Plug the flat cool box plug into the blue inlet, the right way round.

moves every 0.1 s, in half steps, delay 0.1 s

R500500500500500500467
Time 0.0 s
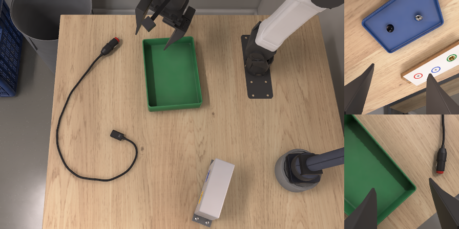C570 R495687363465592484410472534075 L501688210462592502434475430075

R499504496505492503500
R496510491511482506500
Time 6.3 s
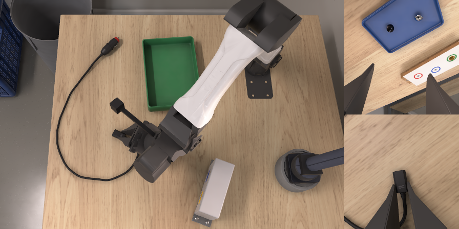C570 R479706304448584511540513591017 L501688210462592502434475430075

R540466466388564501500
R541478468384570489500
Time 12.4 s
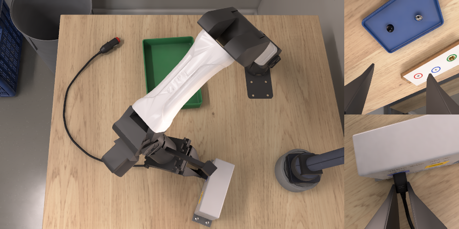C570 R528701281550583477467494406017 L501688210462592502434475430075

R647420478501498439500
R661412478501498431500
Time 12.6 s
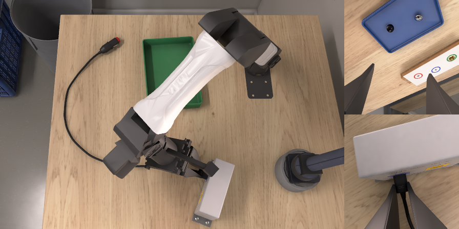C570 R528701281550583477467494406017 L501688210462592502434475430075

R673404478502498426500
R673404478504498424500
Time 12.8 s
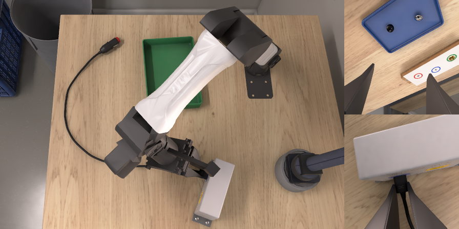C570 R529701281550583476467493406017 L501688210462592502434475430075

hold
hold
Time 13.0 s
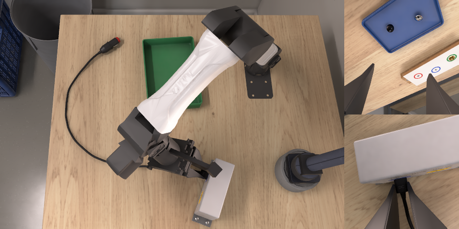C570 R530701280550583476467493406017 L501688210462592502434475430075

hold
R636424487506500434500
R608444492508500444500
R581462497510500453500
R555480500511502463500
R537488501511500473500
R519496503509500482500
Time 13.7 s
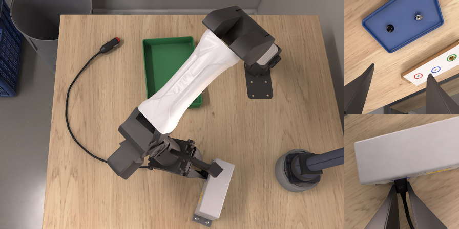C570 R530701281550584477467494406017 L501688210462592502434475430075

R501504506507500493500
R483512507504500501500
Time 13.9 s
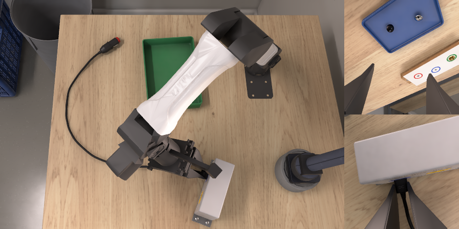C570 R529701281550583478467495406017 L501688210462592502434475430075

R465518509504500509500
R451522509503502516500
R452522507
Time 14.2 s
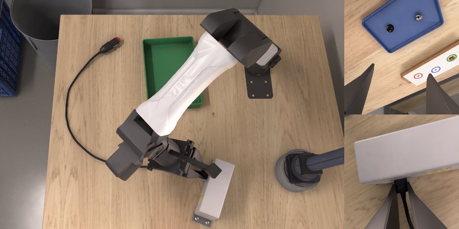C570 R528702282550584478467495406017 L501688210462592502434475430075

R456520506
R476508501500502512500
R493496497500502508500
R497494496
R497494496
R498494498500502508500
R496496499
R494496499500502508500
hold
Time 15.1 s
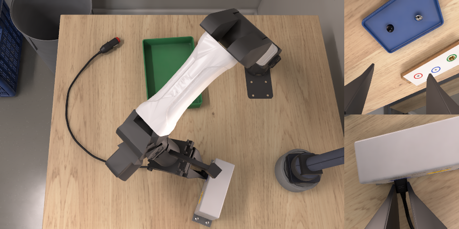C570 R529702281550584478467495406017 L501688210462592502434475430075

hold
R494496499500502508527
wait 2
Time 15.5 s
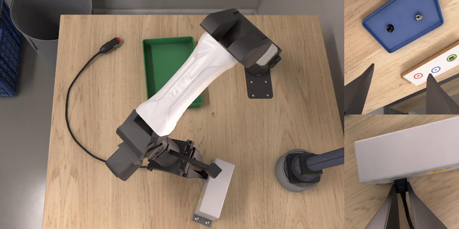C570 R528702281550584478467495406030 L501688210462592502434475430075

hold
R496492501
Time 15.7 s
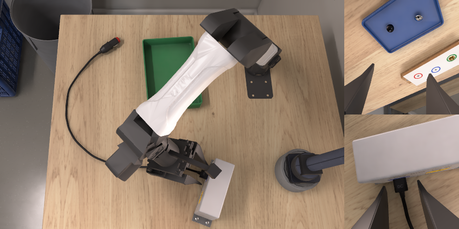C570 R528702281549584478467495406044 L501688210462592502434475430075

R491480504495502507500
R483464505492504510500
R468440504485508517500
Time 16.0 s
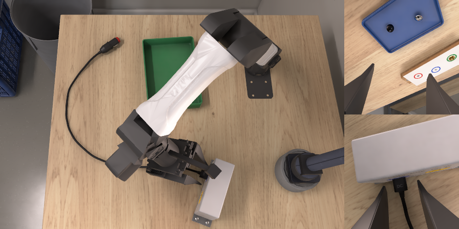C570 R528702281549584478466494406044 L501688210462592502434475430075

R454414503478512524500
R436396508475516531500
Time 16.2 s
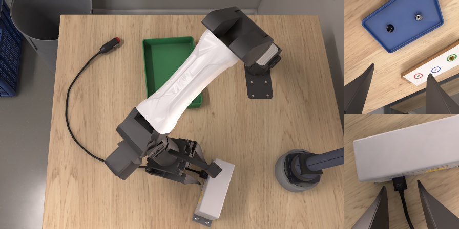C570 R526699282546585475465491407044 L501688210462592502434475430075

R427386510472518534500
R428396507475518531500
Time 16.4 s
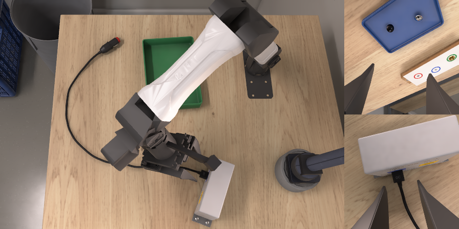C570 R520691283537587467462482409044 L501688210462592502434475430075

R438412508479516526500
R458436506485510519500
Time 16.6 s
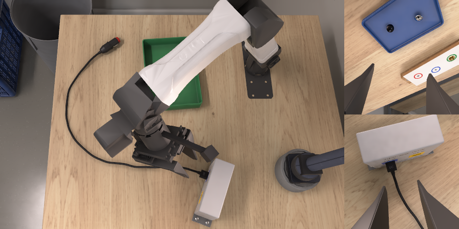C570 R517686283532587462460476412044 L501688210462592502434475430075

hold
hold
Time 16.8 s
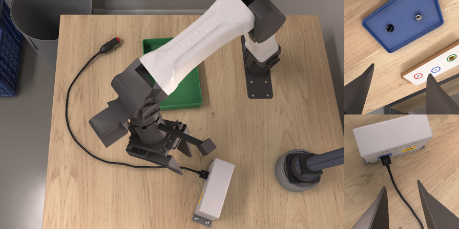C570 R515684284529587460459474413044 L501688210462592502434475430075

hold
R493474497495502507500
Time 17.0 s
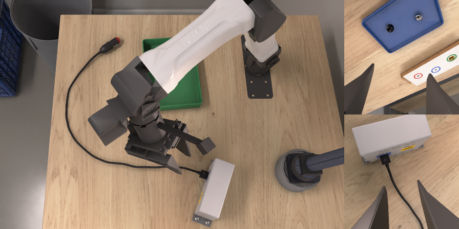C570 R515684284529587460459474413044 L501688210462592502434475430075

hold
hold
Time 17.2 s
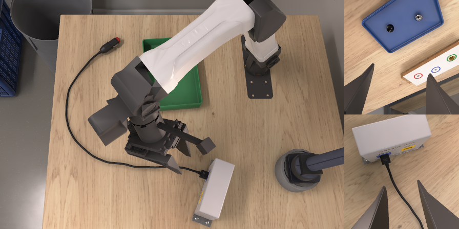C570 R515684284529587460459474413044 L501688210462592502434475430075

hold
hold
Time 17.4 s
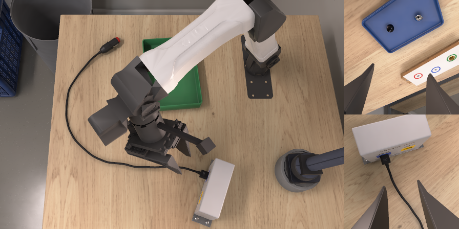C570 R515684284529587460459474413044 L501688210462592502434475430075

hold
hold
